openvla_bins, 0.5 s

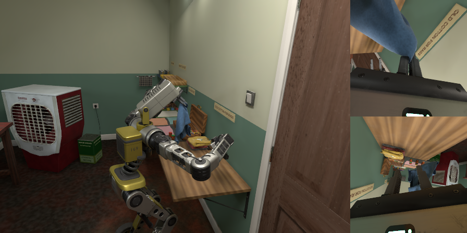R 231 193 1350, -24 30 92, -82 45 -36, 36. L 71 -91 1513, 73 61 31, 57 -79 24, 4. Base. Camera 1570, 3 -95 -31

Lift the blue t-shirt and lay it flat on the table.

131 125 129 159 133 179 84 133 109 117 127 130 118 0 128 128 128
